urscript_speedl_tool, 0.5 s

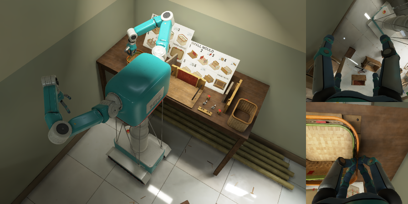R -106 1333 1488, -5 100 7, -25 -8 96, 0, tips 0 -6 121, 8 0 121, 0 7 121, -7 0 121. L -491 1167 819, 0 100 0, 58 0 81, 126, tips 0 73 123, 73 0 123, 0 -73 123, -73 0 123. Base. Camera 1461, 5 80 60, 100 -6 0

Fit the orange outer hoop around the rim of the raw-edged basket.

speedl(in_tool([-0.001, -0.001, 0.005, 0.00, 0.00, 0.00]), a=5) # right
rq_move(255) # right
set_thumb([0.000, -0.042, 0.050]) # right
set_index([0.050, -0.002, 0.084]) # right
set_middle([0.000, 0.050, 0.086]) # right
set_ring([-0.050, -0.002, 0.082]) # right
speedl(in_tool([0.000, 0.000, 0.000, 0.00, 0.00, 0.00]), a=5) # left
rq_move(0) # left
set_thumb([0.000, 0.000, 0.000]) # left
set_index([0.000, 0.000, 0.000]) # left
set_middle([0.000, 0.000, 0.000]) # left
set_ring([0.000, 0.000, 0.000]) # left
set_base([0.000, 0.000, 0.000])
